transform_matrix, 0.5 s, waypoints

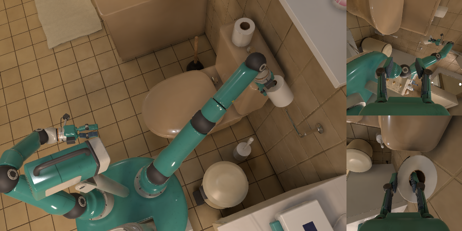R 191 -752 867, -18 -37 -91, 22 -92 33, 32. L 341 12 735, -15 -94 -31, 13 -33 93, 55. Camera -170 -244 2010, 33 -8 -94, -36 -93 -5
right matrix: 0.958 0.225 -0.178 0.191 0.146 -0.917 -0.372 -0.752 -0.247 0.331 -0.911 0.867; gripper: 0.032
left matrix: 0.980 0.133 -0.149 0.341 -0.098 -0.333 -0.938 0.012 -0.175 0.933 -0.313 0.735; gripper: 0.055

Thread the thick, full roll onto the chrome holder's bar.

right matrix: 0.927 0.225 -0.302 0.181 0.118 -0.935 -0.335 -0.764 -0.357 0.275 -0.893 0.827; gripper: 0.022
left matrix: 0.978 0.140 -0.154 0.341 -0.100 -0.333 -0.938 0.011 -0.183 0.932 -0.312 0.736
